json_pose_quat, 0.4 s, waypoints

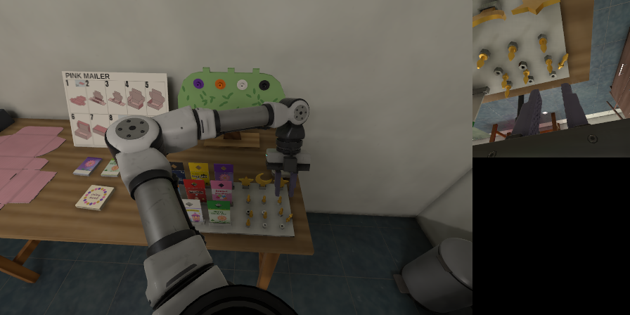R 610 -124 866, -44 0 -90, -3 -100 1, 28. Base. Camera 252 2 1342, 72 2 -69, 3 -100 0
{"arm": {"position": [0.610, -0.124, 0.866], "rotation": [0.001, 0.974, -0.014, -0.227], "gripper": 0.028}, "base": [0.000, 0.000, 0.000]}

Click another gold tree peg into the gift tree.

{"arm": {"position": [0.597, -0.125, 0.840], "rotation": [-0.001, 0.966, -0.014, -0.259]}}
